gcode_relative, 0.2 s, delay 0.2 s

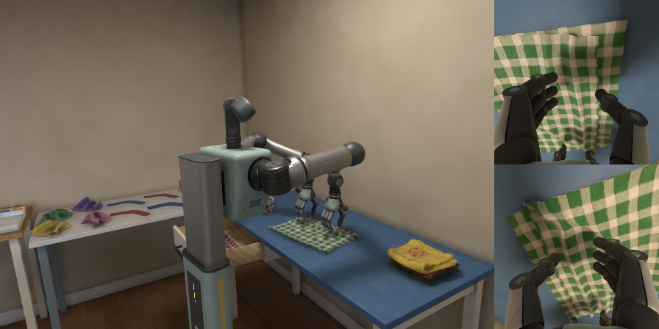R 570 -96 901, -2 1 -100, -98 18 2, 51, tips 0 -35 145, 23 34 147, 0 34 147, -23 34 147. L 590 106 904, -3 -1 -100, 99 -17 -3, 59, tips 0 39 144, 23 -37 147, 0 -38 147, -23 -38 146. Base. Camera -669 -1098 1559, 57 80 -21, 81 -59 -5

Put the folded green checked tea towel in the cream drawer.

T1 G91 G1 X-30.1 Y7.6 Z5.3 A0.0 B0.0 C-7.6 S57.8
T1 M100 (thumb) 0.0 -1.3 0.0
T1 M100 (index) 0.0 1.4 0.0
T1 M100 (ring) 0.0 1.3 0.0
T2 G91 G1 X8.3 Y-4.1 Z5.5 A0.0 B-0.3 C-7.6 S58.4
T2 M100 (thumb) 0.0 -1.3 0.0
T2 M100 (middle) 0.0 1.0 0.0
T2 M100 (ring) 0.0 1.2 0.0
